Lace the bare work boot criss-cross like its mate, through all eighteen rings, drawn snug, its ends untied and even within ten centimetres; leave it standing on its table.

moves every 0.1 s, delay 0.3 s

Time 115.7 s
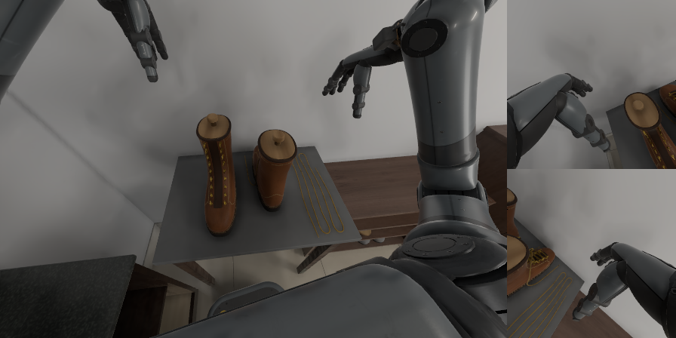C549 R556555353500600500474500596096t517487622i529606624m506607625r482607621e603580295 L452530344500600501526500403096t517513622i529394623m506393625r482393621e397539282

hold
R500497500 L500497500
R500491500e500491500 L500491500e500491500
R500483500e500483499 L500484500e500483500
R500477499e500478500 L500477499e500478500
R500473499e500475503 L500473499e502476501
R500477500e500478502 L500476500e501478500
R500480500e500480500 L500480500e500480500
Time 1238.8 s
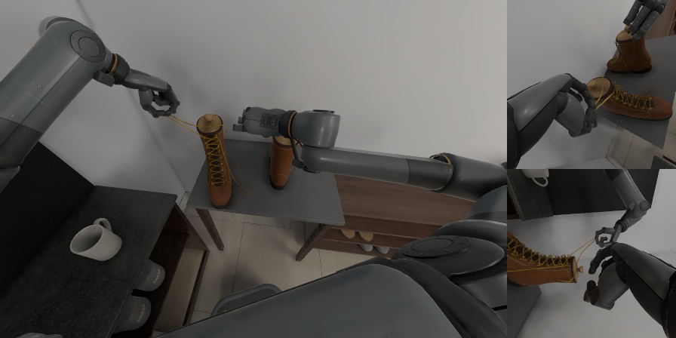C549 R497579357470559575407464491004t517532607i525561609m506544575r487540566e614562287 L435571364500600501431500428000t517460608i524449610m506456565r487458558e387558272

L492528498
L492533499
L494535499
L498535500
L502535500
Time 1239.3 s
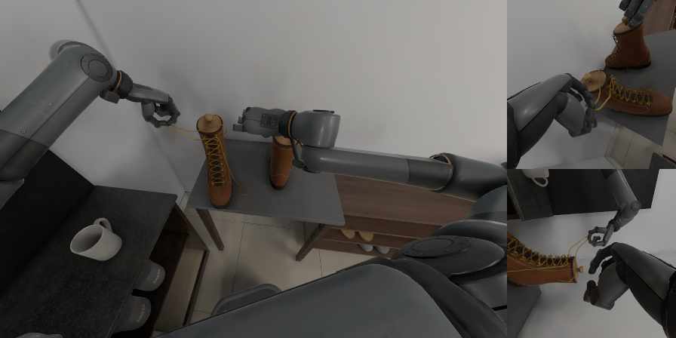C549 R497579357470559575407464491004t517532607i525561609m506544575r487540566e614562287 L432581364500600501431500428000t517460608i524449609m506456565r487458558e386562269

L504536501
L505536501
L505532501
L504526500
L502517500
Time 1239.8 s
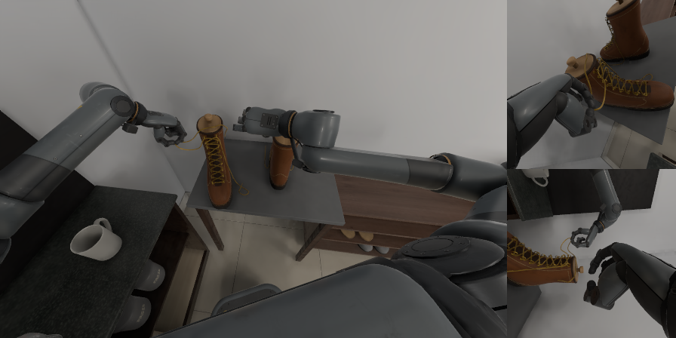C549 R497579357470559575407464491004t517532607i525561609m506544575r487540566e614562287 L432601364500600500431500428000t517460608i524449609m506456565r487458558e386571266

L501510500t501496498
Lt501499499i500501498m500500502r500500502
Lt501504499i501495499m500500506r500501505
Lt501507500i501491500m500499507r500501505
Li501491500m500500506r500500506
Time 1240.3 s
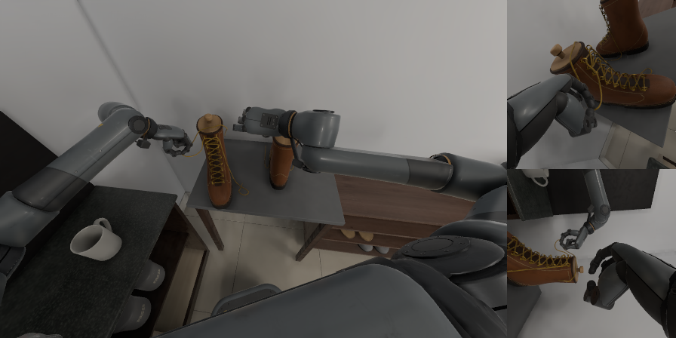C549 R497579357470559575407464491004t517532607i525561609m506544575r487540566e614562287 L434611364500600501431500428000t517460608i524449609m506456565r487458558e387576265

Lm500500505r500501505
Li500498500
hold
hold
hold
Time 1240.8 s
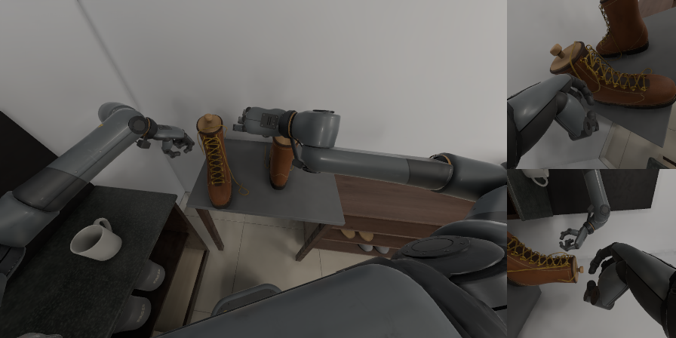C549 R497579357470559575407464491004t517532607i525561609m506544575r487540566e614562287 L434611364500600501431500428002t518467608i525440609m506456574r487459566e387576265

hold
L500499500
L499496500
L497488499
L495481499
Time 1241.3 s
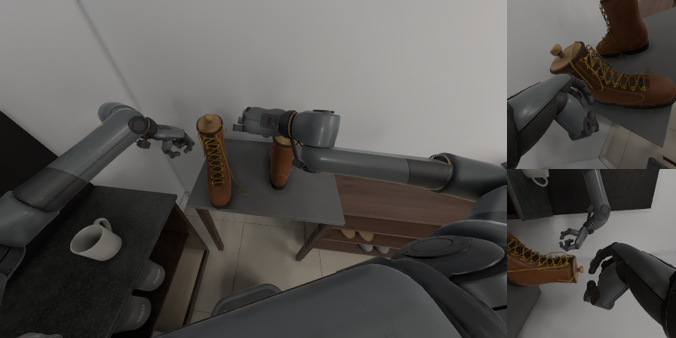C549 R497579357470559575407464491004t517532607i525561609m506544575r487540566e614562287 L434611364500600501431500428003t518467608i525440609m506456575r487460567e387576265

L494474499e496488501
L496468501e496484502
L500464506
L506463510
L511462514
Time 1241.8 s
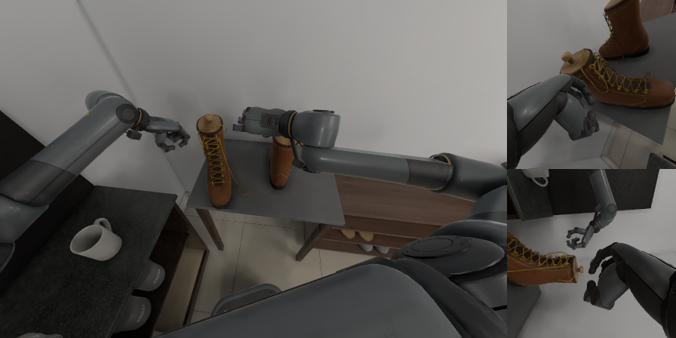C549 R497579357470559575407464491004t517532607i525561609m506544575r487540566e614562287 L431602364500600501431500428003t518467608i525440609m506456575r487460567e386573265

L513463515
L511470513
L507479509
L504488504
L501496501
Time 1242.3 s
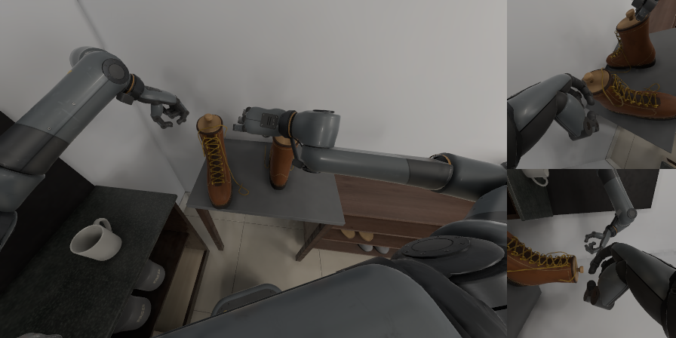C549 R497579357470559575407464491004t517532607i525561609m506544575r487540566e614562287 L436582370500600501431500428003t518467608i525440609m506456575r487460567e390563274

hold
L500500500
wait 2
L500501500500498497500t500499500i500501500
L500502500500496494500
L499503499500494491500
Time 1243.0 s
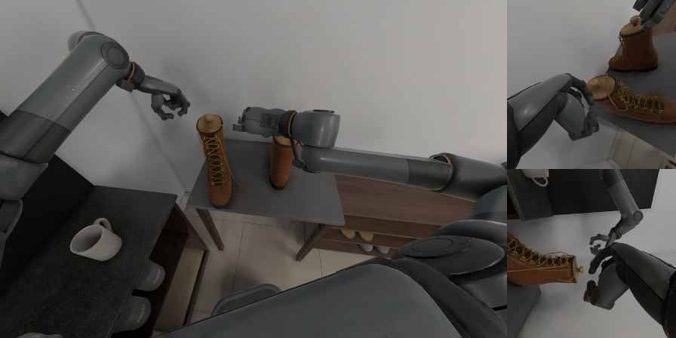C549 R497579357470559575407464491004t517532607i525561609m506544575r487540566e614562287 L437578372500600501431500428003t518467608i525440609m506456575r487460567e392560277

L499505499500491488500
L499506498500490486500
L499507498500489485500
L499507498500489484500
L500507498500489484500
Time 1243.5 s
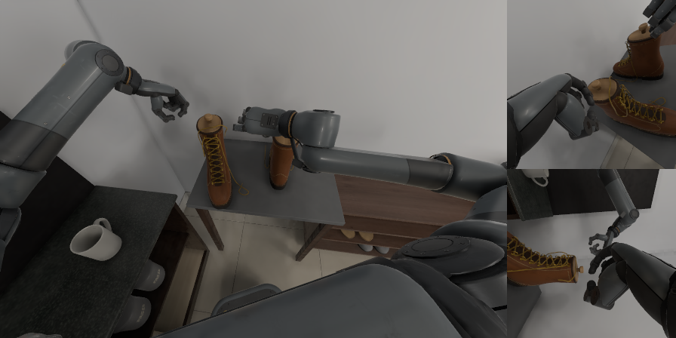C549 R497579357470559575407464491004t517532607i525561609m506544575r487540566e614562287 L438579372513599501438509422002t518466608i525441609m506456575r487460567e390564274

L500507498500489485500
L500507498500489485500e494514483
L500507498500489484500
L500507498500489484500
L501508498499489485500
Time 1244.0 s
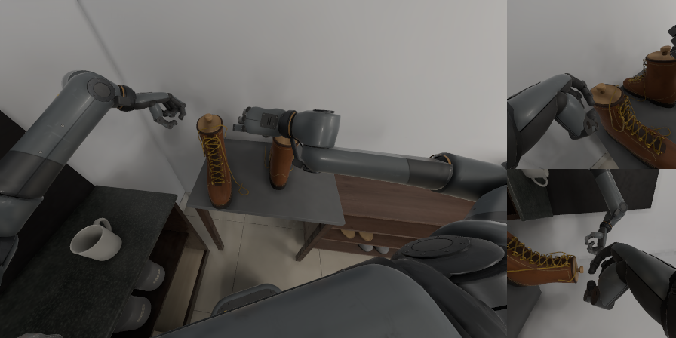C549 R497579357470559574407464491004t517532607i525561609m506544575r487540566e614562287 L438582371540591506461523411002t518466608i525441609m506456575r487460567e387574266

L501508498499489485500
L501507498500489484500
L501508498500489484500
L501508498500489485500
L501508497500489485500
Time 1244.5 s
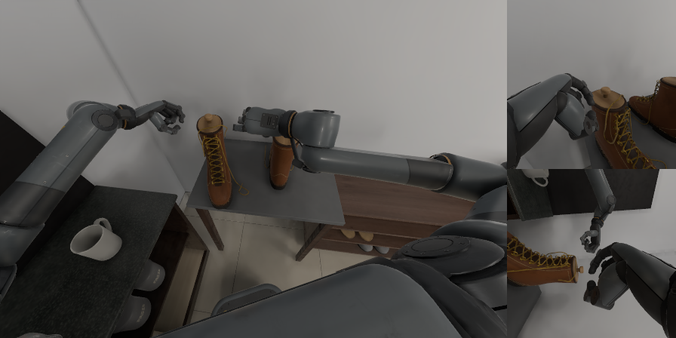C549 R497579357470559575407464491004t517532607i525561609m506544575r487540566e614562287 L439586371562576516488530405002t518466608i525441609m506456575r487460567e385583256

L501508497500489484500
L502508498500489485500
L502508498500489485500
L502508498500489484500
L502508497500489484500
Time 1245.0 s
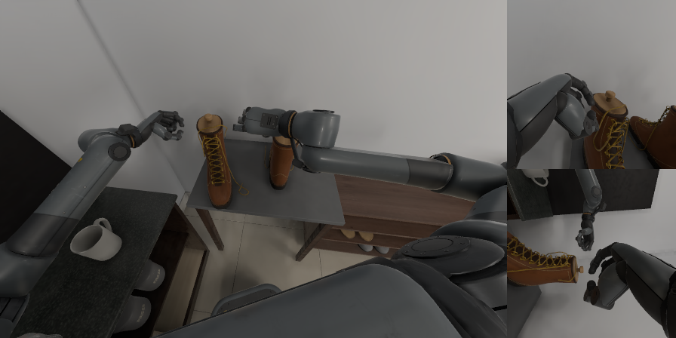C549 R497579357470559575407464491004t517532607i525561609m506544575r487540566e614562287 L440589370577555530517528406002t518466608i525441609m506456575r487460567e388594247

L502508497500489485500
L503508498500489485500
L503508498500489485500
L503508498500489485500
L504508498500489484500
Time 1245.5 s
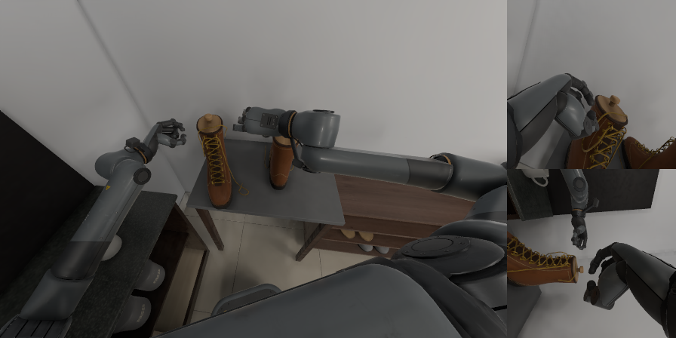C549 R497579357470559575407464491004t517532607i525561609m506544575r487540566e614562287 L441593369582532547543519412002t518466608i525441609m506456575r487460567e401610240

L504508498500489484500e549517492
L504507499500490486500e543511494
L506506502500492489500e537507498
L508504505500494492500e529504502
L508502506500497495500e518501504
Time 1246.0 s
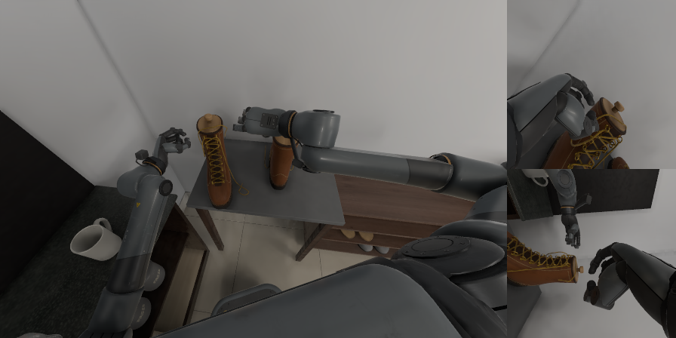C549 R497579357470559575407464491004t517532607i525561609m506544575r487540566e614562287 L442596368577509563563503423002t518466608i525441609m506456575r487460567e426623234

L507500505500499498500e507500504
L504500503e499500503
Le496500501
hold
hold
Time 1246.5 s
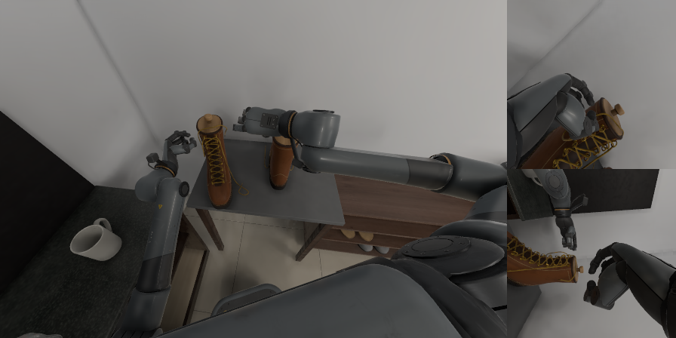C549 R497579357470559575407464491004t517532607i525561609m506544575r487540566e614562287 L446598371571499570570494429002t518466608i525441609m506456575r487460567e439625235

hold
L502500502e499499502
L504501505e499499504
L507501507499499501500e501499506
L509502508
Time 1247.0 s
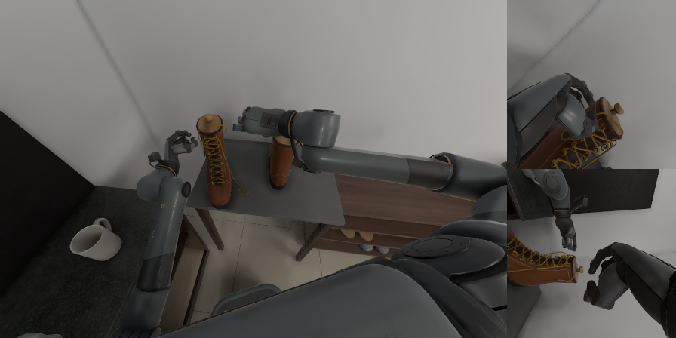C549 R497579357470559575407464491004t517532607i525561609m506544575r487540566e614562287 L446598371571499570570494429002t518466608i525441609m506456575r487460567e438625235

L509500507
L506500506
L503500503
L501500501
hold
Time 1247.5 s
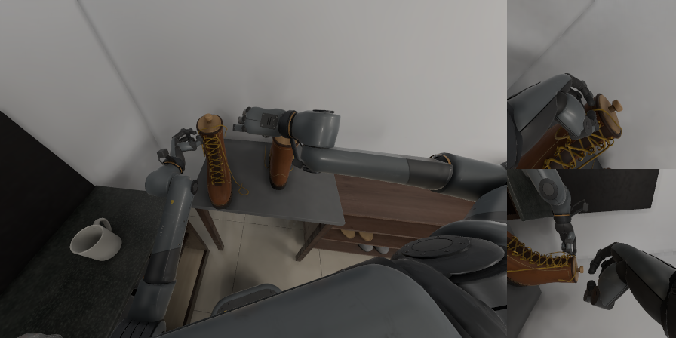C549 R497579357470559575407464491004t517532607i525561609m506544575r487540566e614562287 L450598375571501571571494429002t518466608i525441609m506456575r487460567e439624238

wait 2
Lt500498500i500503500
Lt500496500i500505500
hold
Lt500496500i500505500
Lt500496500i500505500
Li500505500
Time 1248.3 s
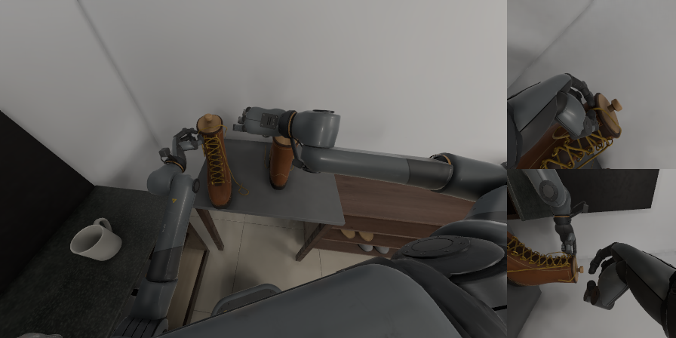C549 R497579357470559575407464491004t517532607i525561609m506544575r487540566e614562287 L451598375571501571571494429000t518465608i525443609m506456575r487460567e440624239

Lt500496500i500505499
Lt500495499i500506498
Lt500497499i500502499
Lt500497498i500503498m500500499r500500499
Lt500495497i499505496m500500497r500500497
hold
Lm500500497r500500497
Lm500500497r500500497
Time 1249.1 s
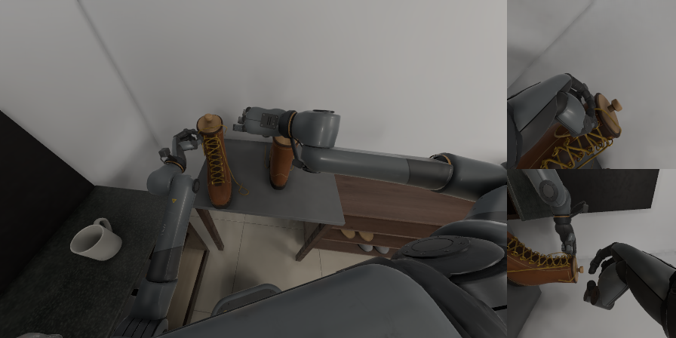C549 R497579357470559575407464491004t517532607i525561609m506544575r487540566e614562287 L451598375571501571571494429000t518461608i524449610m506456575r487460567e440624239

Lm500500497r500500497
Lm500500497r500500497
Lm500500497r500500497
Lm500500497r500499498
Lm500500497r500499498
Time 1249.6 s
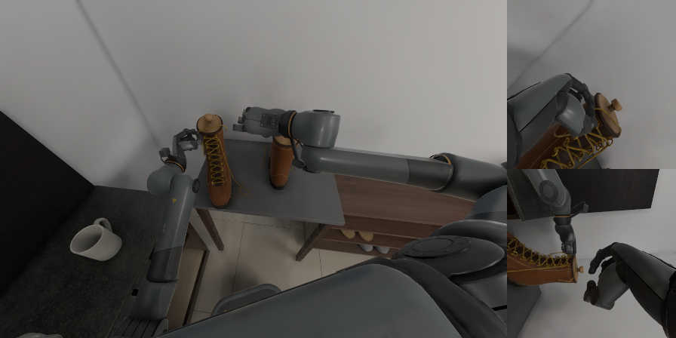C549 R497579357470559575407464491004t517532607i525561609m506544575r487540566e614562287 L451598375571501571571494429000t517460608i524449609m506456570r487460562e440624239

hold
L498499498r500499499
L496499496r500499499e488500496
L493498493e482500494
L491497491
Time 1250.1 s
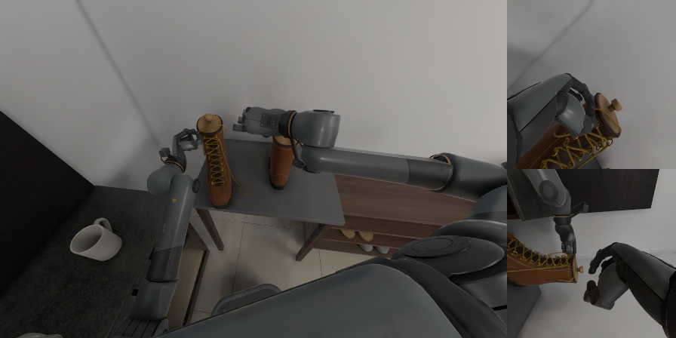C549 R497579357470559575407464491004t517532607i525561609m506544575r487540566e614562287 L451598375571501571571494429000t517460608i524449609m506456566r487459559e440624239

L492497492
L494498494
L497498497
hold
hold
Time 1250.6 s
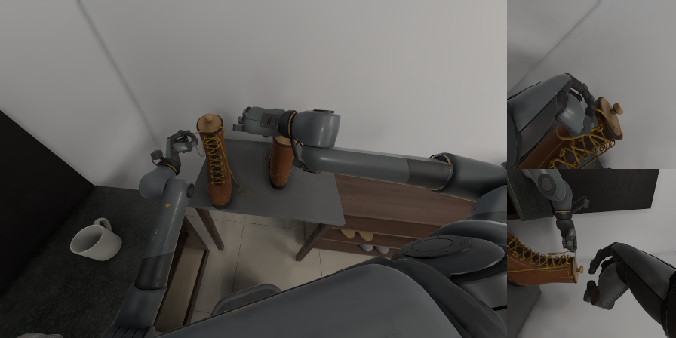C549 R497579357470559575407464491004t517532607i525561609m506544575r487540566e614562287 L447597372571500571571494429000t517460608i524449609m506456565r487458558e434624236

hold
L496497501
L490493503e484496504
L481488506
L474484508
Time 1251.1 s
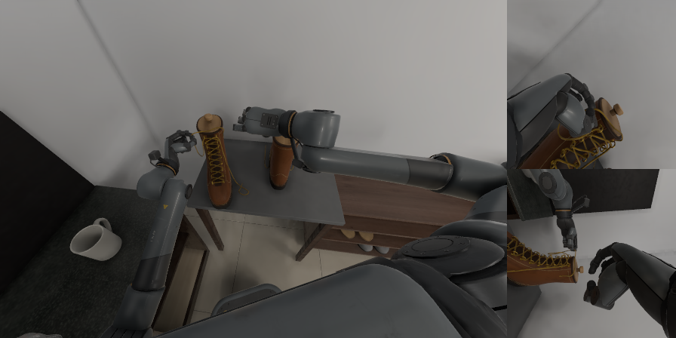C549 R497579357470559575407464491004t517532607i525561609m506544575r487540566e614562287 L446597371571501571571494429000t517460608i524449609m506456565r487458558e433624235

L470481509
L468482507
L466484504
L464485501
L464486500
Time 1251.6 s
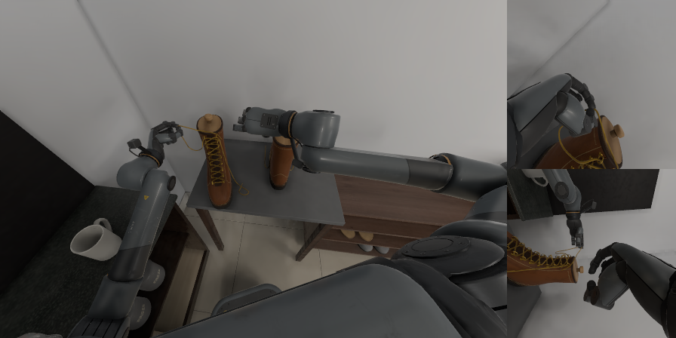C549 R497580357470559575407464491004t517532607i525561609m506544575r487540566e614562287 L434589375571500571570494429000t517460608i524449609m506456565r487458558e421620239

L465489499
L473496498
L484503497
L498515497
L511525497
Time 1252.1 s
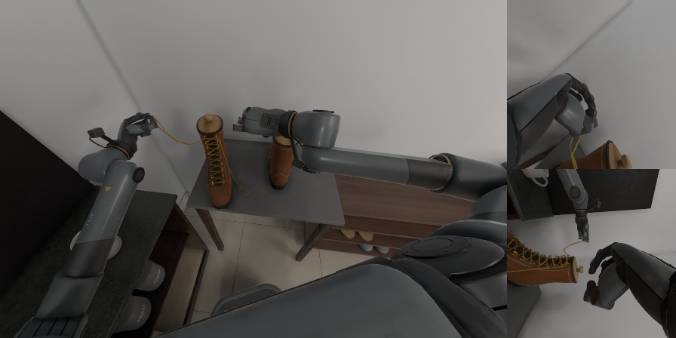C549 R497580357470559575407464491004t517532607i525561609m506544575r487540566e614562287 L415582376571500571570494429000t517460608i524449609m506456565r487458558e405612240

L518530496
L521531496
L522531497
L523531498
L523532498
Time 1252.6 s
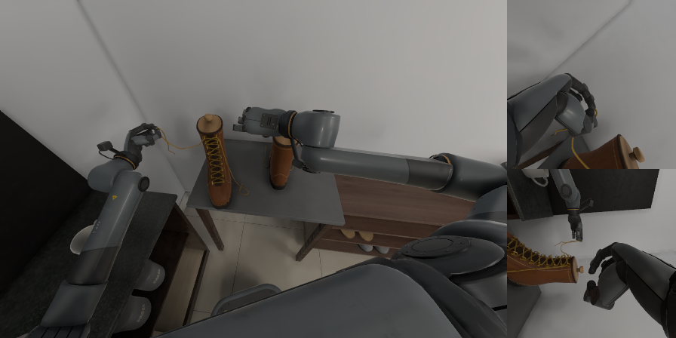C549 R497580357470559575407464491004t517532607i525561609m506544575r487540566e614562287 L418593374571501571571494429000t517460608i524449609m506456565r487458558e406614237

L524531498
L524531498
L523530499
L521527499
L518523499
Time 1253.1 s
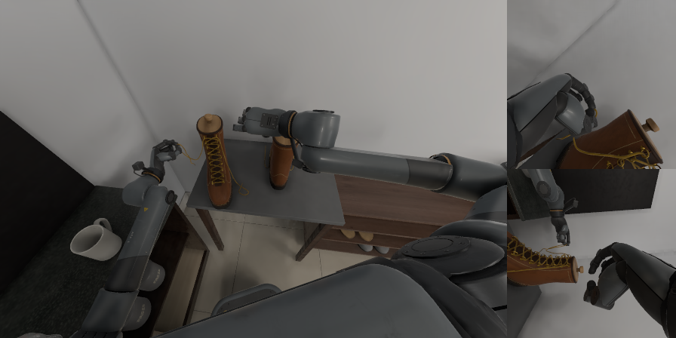C549 R497580357470559575407464491004t517532607i525561609m506544575r487540566e614562287 L430610373571500571571494429000t517460608i524449609m506456565r487458558e420621234

L512517499
L507509499
L503503500
hold
hold
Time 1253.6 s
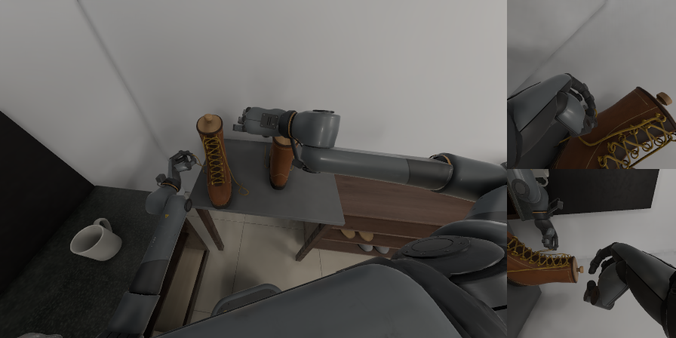C549 R497580357470559575407464491004t517532607i525561609m506544575r487540566e614562287 L440623372571501571571494429000t517460608i524449609m506456565r487458558e430624232

hold
hold
hold
hold
hold
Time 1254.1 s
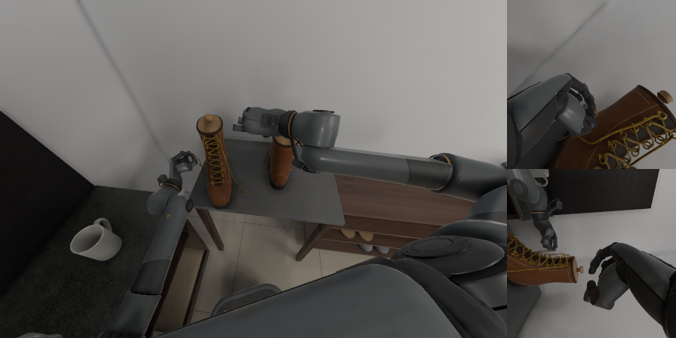C549 R497580357470559575407464491004t517532607i525561609m506544575r487540566e614562287 L440623372571501571571494429000t517460608i524449609m506456565r487458558e430624232

Lt501496498i500504498
Lt500501499i500499499m500500503r500501503
Lt500506500i501492500m500501507r500501505
Lt500509500i501489500m500500509r500500507
Lt500509500i501489500r500500506
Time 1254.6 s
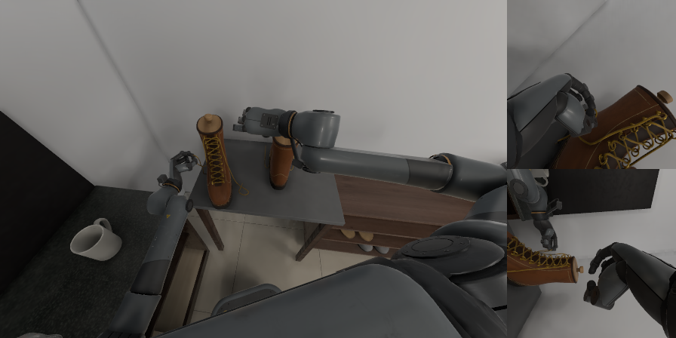C549 R497580357470559575407464491004t517532607i525561609m506544575r487540566e614562287 L440623372571501571571494429000t517460608i524449609m506456565r487458558e430624232

Lt500505500i501494500r500501504
Li500498500m500500501
hold
Li500501500
hold
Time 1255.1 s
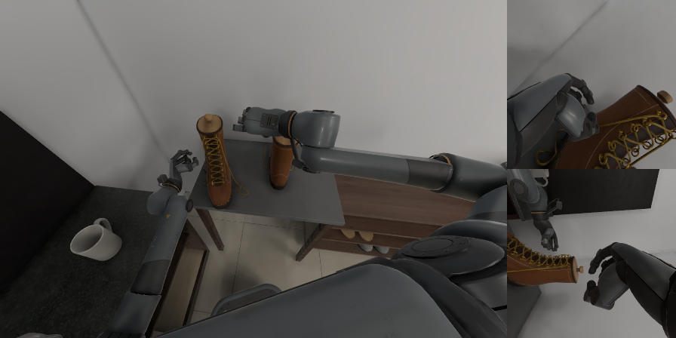C549 R497580357470559575407464491004t517532607i525561609m506544575r487540566e614562287 L440623372571501571571494429007t517470608i525437609m506456575r487459566e430624232

hold
hold
L499499498
L496497495
L491494491
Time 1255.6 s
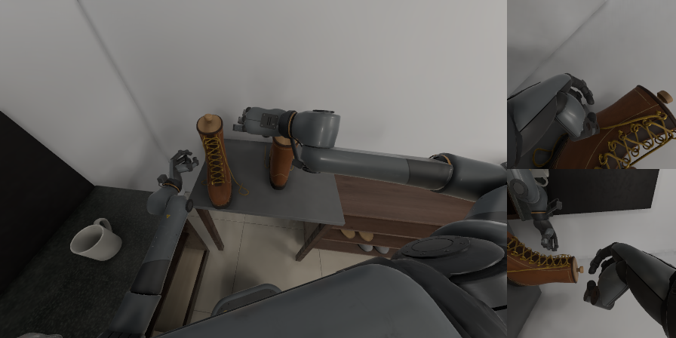C549 R497580357470559575407464491004t517532607i525561609m506544575r487540566e614562287 L440623372571501571571494429006t517470608i525438609m506456575r487460566e430624232

L486489486e481497487
L483483482e477496483
L481477481e479495482
L481472481
L483466482
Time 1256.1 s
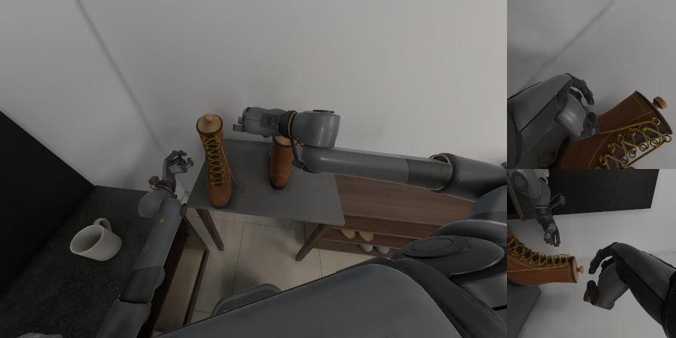C549 R497580357470559575407464491004t517532607i525561609m506544575r487540566e614562287 L435619367571501571571494430006t517470608i525438609m506456575r487460566e426623229

L484464483
L485465485
L487471488
L491479492
L495488495
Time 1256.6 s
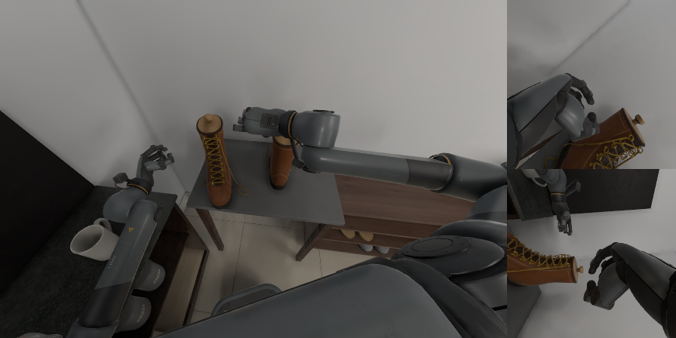C549 R497580357470559575407464491004t517532607i525561609m506544575r487540566e614562287 L426602358571501571571494429006t517470608i525438609m506456575r487460566e415620220

hold
hold
hold
hold
hold
hold
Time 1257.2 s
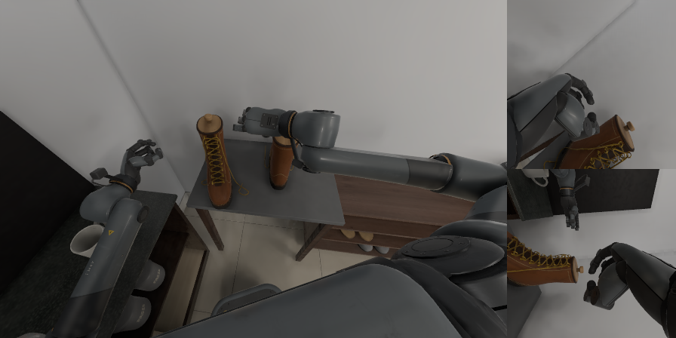C549 R497580357470559575407464491004t517532607i525561609m506544575r487540566e614562287 L422594355571501571570494429006t517470608i525438609m506456575r487460566e409617217

L500499500
hold
hold
hold
hold
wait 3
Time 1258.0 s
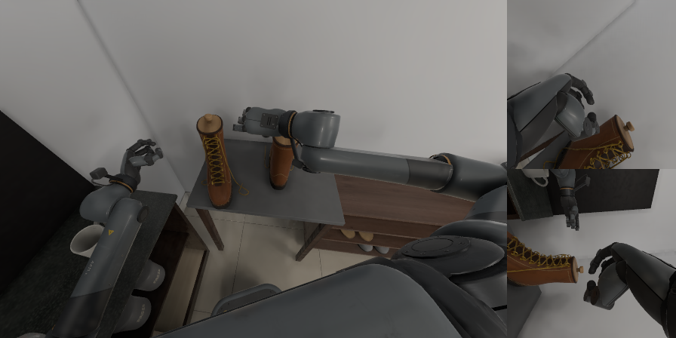C549 R497579357470559575407464491004t517532607i525561609m506544575r487540566e614562287 L423594355571501571570494429006t517470608i525438609m506456575r487460566e409617217

hold
hold
hold
hold
hold
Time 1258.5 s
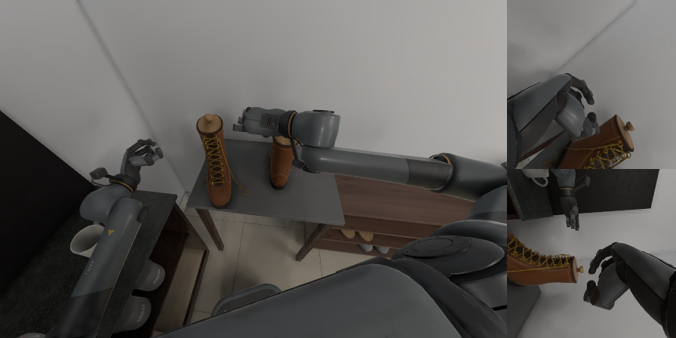C549 R497580357470559575407464491004t517532607i525561609m506544575r487540566e614562287 L423594355571501571570494429006t517470608i525438609m506456575r487460566e409617217

done
